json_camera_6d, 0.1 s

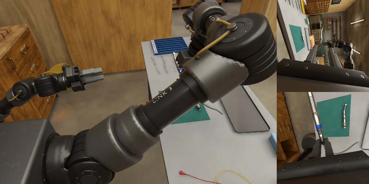R 179 -53 773, -16 64 75, 97 -3 24, 13. L -153 -71 793, 97 -22 13, 0 -51 -86, 36. Camera 1542, -8 -75 -65
{"right": {"position": [0.179, -0.053, 0.773], "rotation": [-0.177, -0.764, 0.621, 0.970, -0.031, 0.240], "gripper": 0.013}, "left": {"position": [-0.153, -0.071, 0.793], "rotation": [-0.260, -0.831, 0.492, 0.002, -0.510, -0.860], "gripper": 0.036}}

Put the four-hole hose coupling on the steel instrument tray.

{"right": {"position": [0.247, -0.049, 0.770], "rotation": [-0.150, -0.734, 0.662, 0.984, -0.047, 0.171], "gripper": 0.000}, "left": {"position": [-0.152, -0.071, 0.793], "rotation": [-0.260, -0.831, 0.491, 0.002, -0.509, -0.861], "gripper": 0.036}}
